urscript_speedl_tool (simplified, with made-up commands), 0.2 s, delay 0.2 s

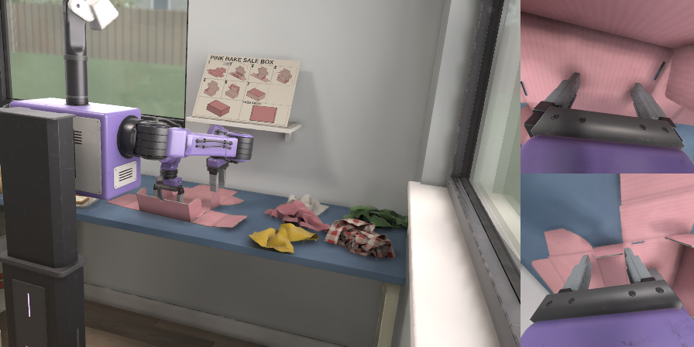R -136 528 1772, 3 100 7, -38 7 -92, 60. L -328 614 1732, 0 100 0, -93 0 36, 94. Base. Camera 629, 2 25 97, 100 -7 0

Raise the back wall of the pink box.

right: speedl(in_tool([-0.011, -0.010, 0.022, -0.14, -0.01, 0.00]), a=5)
right: rq_move(0)
left: speedl(in_tool([0.000, 0.000, 0.000, 0.00, 0.00, 0.00]), a=5)
left: rq_move(0)
set_base([0.000, 0.000, 0.00])
